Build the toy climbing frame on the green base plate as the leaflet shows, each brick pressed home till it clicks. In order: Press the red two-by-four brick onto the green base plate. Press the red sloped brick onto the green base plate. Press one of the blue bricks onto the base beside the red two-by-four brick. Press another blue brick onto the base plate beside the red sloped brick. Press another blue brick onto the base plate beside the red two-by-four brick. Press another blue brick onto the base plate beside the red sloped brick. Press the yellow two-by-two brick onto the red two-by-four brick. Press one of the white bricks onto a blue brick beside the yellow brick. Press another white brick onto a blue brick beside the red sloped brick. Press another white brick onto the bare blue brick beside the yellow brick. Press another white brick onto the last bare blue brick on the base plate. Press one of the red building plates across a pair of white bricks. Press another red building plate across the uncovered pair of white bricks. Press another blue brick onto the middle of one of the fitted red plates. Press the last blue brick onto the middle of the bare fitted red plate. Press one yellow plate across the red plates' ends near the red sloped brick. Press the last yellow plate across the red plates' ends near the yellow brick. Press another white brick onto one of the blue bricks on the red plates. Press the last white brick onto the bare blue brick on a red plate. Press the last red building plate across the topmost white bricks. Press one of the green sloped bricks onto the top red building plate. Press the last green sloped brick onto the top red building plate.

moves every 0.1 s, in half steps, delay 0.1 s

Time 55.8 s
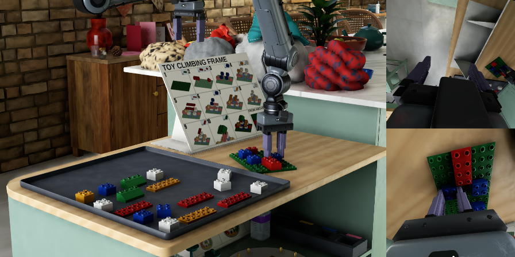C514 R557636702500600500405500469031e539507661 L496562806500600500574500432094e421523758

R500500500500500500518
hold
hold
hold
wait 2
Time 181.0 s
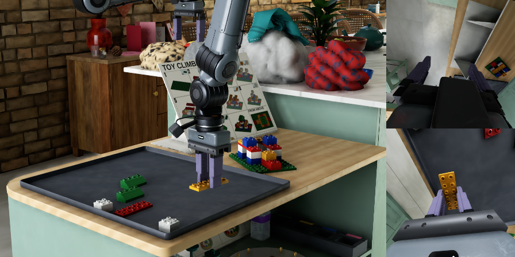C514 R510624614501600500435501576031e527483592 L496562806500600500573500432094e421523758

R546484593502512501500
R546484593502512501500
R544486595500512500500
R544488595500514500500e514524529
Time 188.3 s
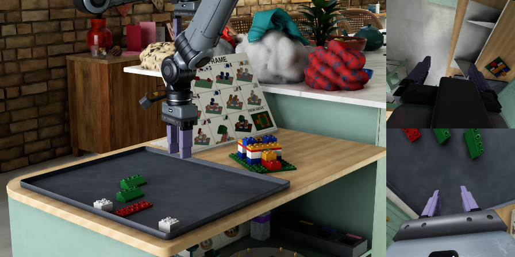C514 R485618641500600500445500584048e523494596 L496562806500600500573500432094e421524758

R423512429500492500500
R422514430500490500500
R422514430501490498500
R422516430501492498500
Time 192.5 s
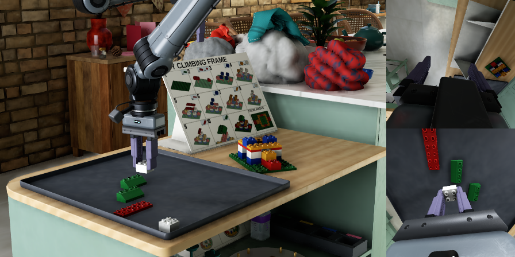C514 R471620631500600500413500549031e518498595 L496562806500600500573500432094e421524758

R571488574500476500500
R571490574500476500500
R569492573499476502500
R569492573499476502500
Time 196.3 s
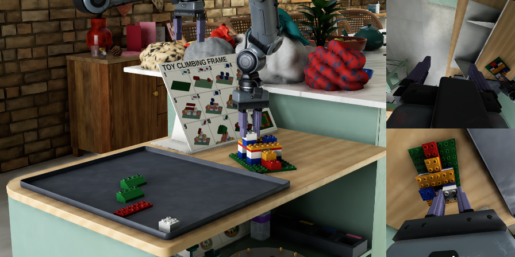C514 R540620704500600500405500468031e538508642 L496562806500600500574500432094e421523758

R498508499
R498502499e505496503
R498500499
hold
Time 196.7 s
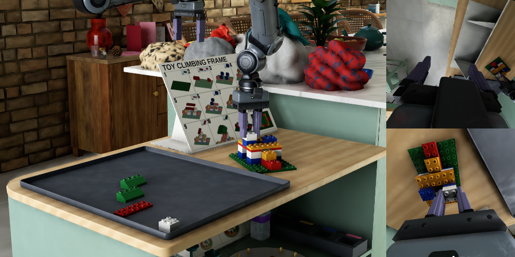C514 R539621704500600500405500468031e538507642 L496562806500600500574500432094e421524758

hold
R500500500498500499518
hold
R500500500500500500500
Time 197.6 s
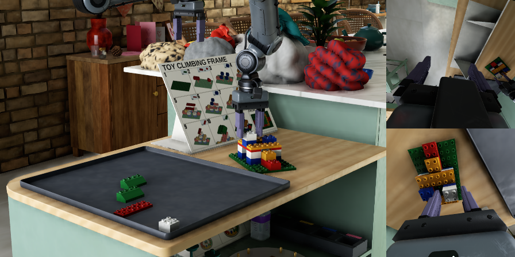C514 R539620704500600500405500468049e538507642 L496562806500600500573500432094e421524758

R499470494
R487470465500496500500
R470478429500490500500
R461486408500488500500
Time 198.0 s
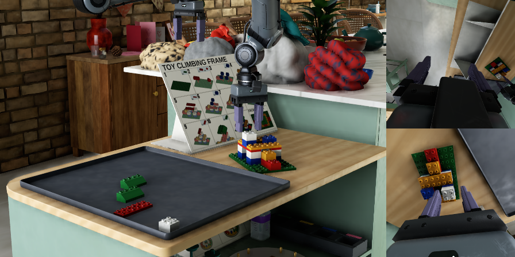C514 R537615698500600500406500466049e540505637 L496562806500600500574500432094e421523758

R459492407500488500500
R461498408502488501500
R459500407502488501500
R460502406500490500500
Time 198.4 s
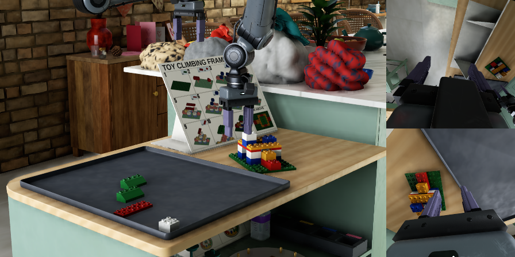C514 R527613675500600500410500456049e540495617 L496562806500600500574500432094e421523758

R460502406500488500500
R460504406500488500500
R460504406500488500500
R458506404500488500500
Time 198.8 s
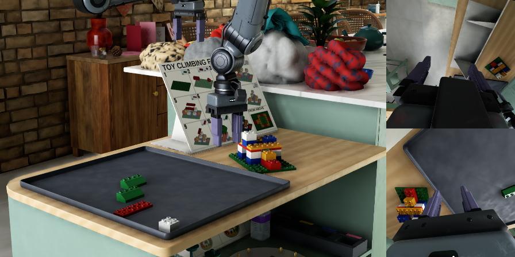C514 R518614653500600500414500448049e538486605 L496562806500600500573500432094e421523758

R460506406500488500500
R460508406500488500500
R460508406500488500500
R459508407500488500500
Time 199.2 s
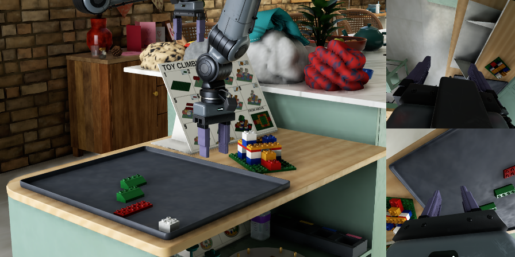C514 R509616632500600500420500441049e535481599 L496562806500600500573500432094e421523758

R460510406500488500500e490492486
R460512406500488500500
R462512409500488500500
R459514407500490500500
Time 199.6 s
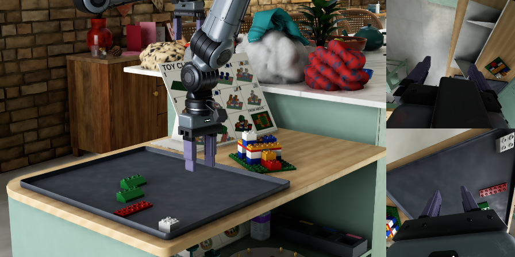C514 R500618611500600500426500433049e532480595 L496562806500600500573500432094e421523758

R460516406500490500500
R460518406500488500500
R461522408500488500500
R461526411500488500500
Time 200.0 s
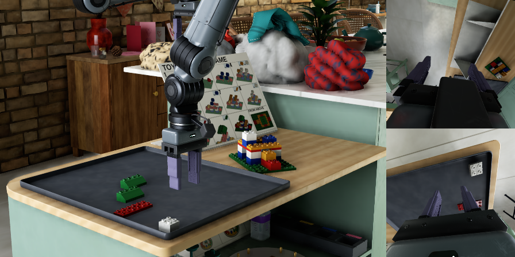C514 R491622590500600500432500427049e526485592 L496562806500600500573500432094e421523758

R463530415500488500500
R471534435500490500500
R482536462500494500500
R492524483
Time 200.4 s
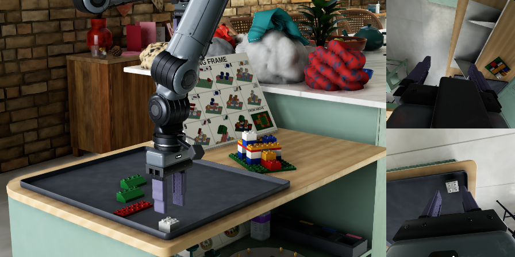C514 R485630576500600500437500422049e517493591 L496562806500600500573500432094e421523758

R499510494
hold
hold
hold
hold
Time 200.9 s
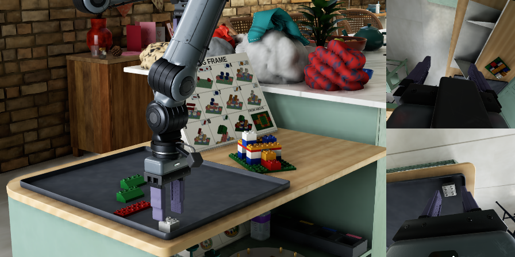C514 R485631575500600500437500422049e516494591 L496562806500600500573500432094e421523758

R501506503
R501512506
R501520506
R501526503500502500500e491524510
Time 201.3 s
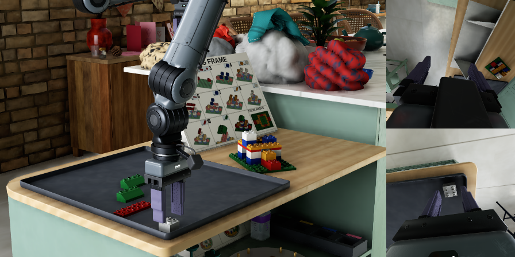C514 R485634576500600500437500422049e515496592 L496562806500600500574500432094e421523758

R501520503
R502512501
R501506498
hold
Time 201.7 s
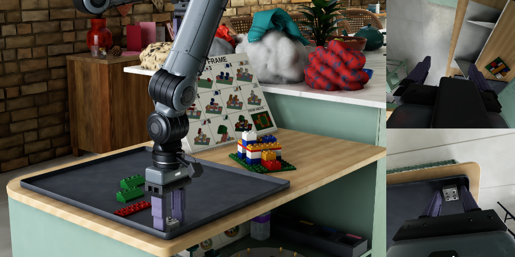C514 R485637576500600500437500423049e513499593 L496562806500600500573500432094e421524758

hold
R500500500500500500472
hold
hold
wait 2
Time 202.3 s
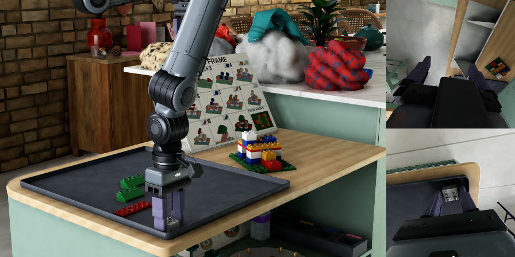C514 R485637576500600500437500423036e513499593 L496562806500600500573500432094e421524758

hold
R500496500
R500484500
R503468502
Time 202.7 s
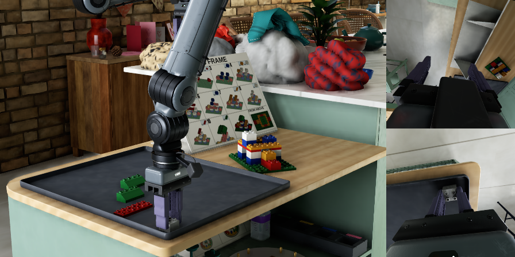C514 R485635576500600500437500423031e514498593 L496562806500600500573500432094e421524758

R513452523500502500500
R525444548500506500500
R537452571500510500500
R544466585500512500500
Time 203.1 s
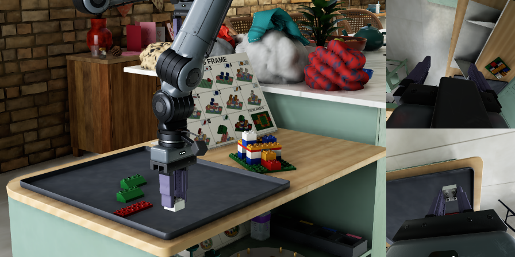C514 R489625583500600499434500425031e522490592 L496562806500600500573500432094e421524758

R545476591502510501500
R548480590502510501500
R548480590500512500500
R547482592500512500500
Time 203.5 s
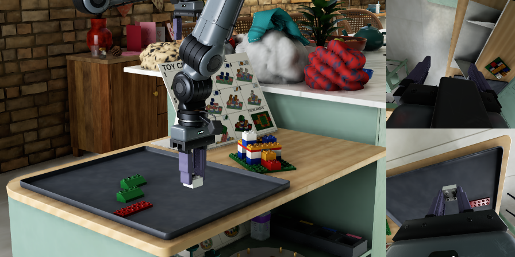C514 R499620603500600500428500431031e530481594 L496562806500600500573500432094e421524758

R547486592500512500500
R549486591500512500500
R549486591500510500500
R549488591500510500500
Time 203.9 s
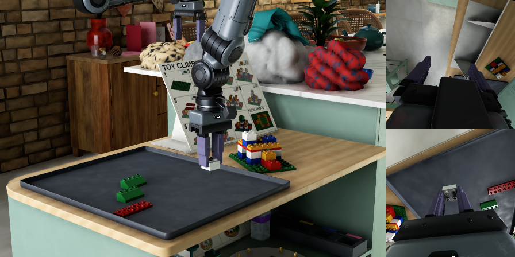C514 R510616624500600500422500437031e535478597 L496562806500600500574500432094e421524758

R546490593500510500500e518510527
R547490592500512500500
R549490591500512500500
R548492590499510502500
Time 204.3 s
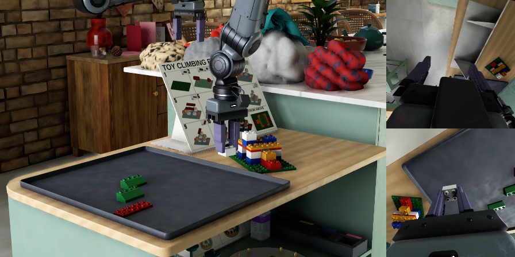C514 R522613647500600500416500445031e539482604 L496562806500600500573500432094e421523758

R547492592499510502500
R548492593500512500500
R549492591500512500500
R547494592500510500500
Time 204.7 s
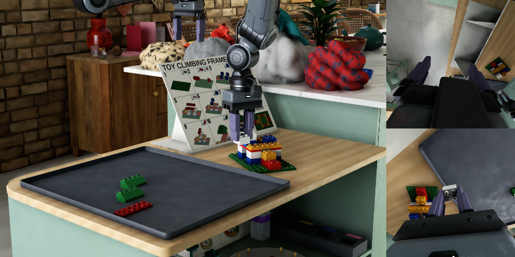C514 R533612668500600500412500453031e541489613 L496562806500600500573500432094e421523758

R547494592500510500500
R548494593500512500500
R550496594500512500500e510530574
R548498593498510499500e510526579
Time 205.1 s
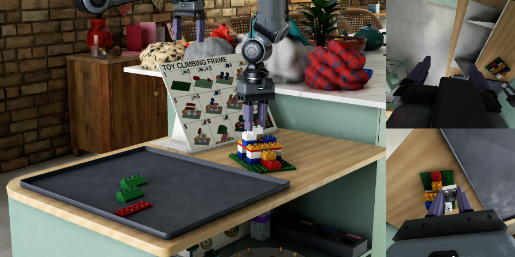C514 R544610688499600500408499461031e543497628 L496562806500600500573500432094e421523758

R548498590499510497500
R542502584501510498500
R532508563500508500500
R521514541500506500500
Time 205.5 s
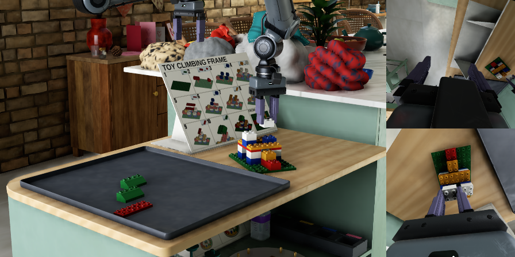C514 R553611706500600500406500467031e543502644 L496562806500600500573500432094e421524758

R511512519
R504508505
R501504498
hold
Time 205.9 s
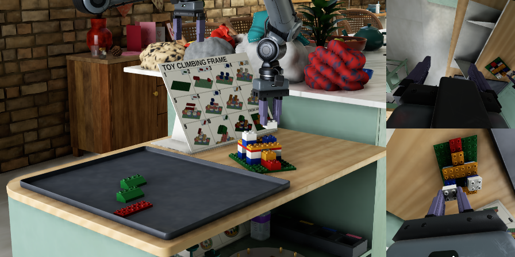C514 R555613709500600500405500469031e542503647 L496562806500600500573500432094e421524758

hold
hold
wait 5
R500508500
R500518500
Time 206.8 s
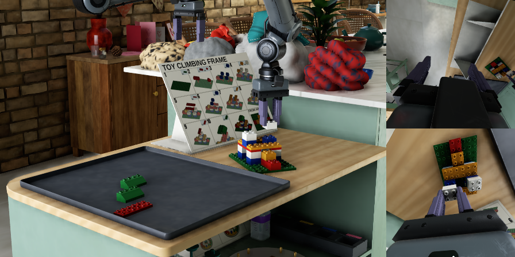C514 R555614709500600500405500468031e542503647 L496562806500600500573500432094e421524758

R499522502
R499520502
R500516500
R500512500
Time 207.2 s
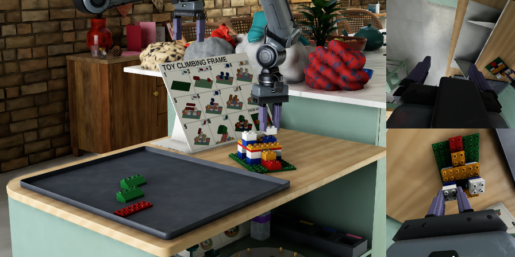C514 R554618709500600500405500468031e541505649 L496562806500600500573500432094e421524758

R499508502
R500508500
R498510499
R498512499
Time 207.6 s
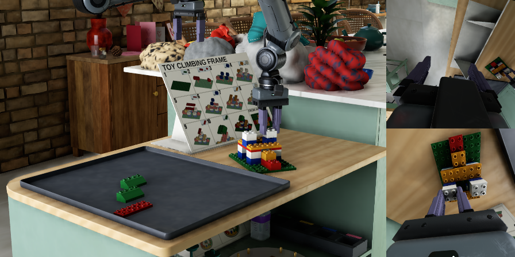C514 R554620709500600500405500468031e540506650 L496562806500600500573500432094e421524758

R497516498
R497516498
R497516498
R497514498
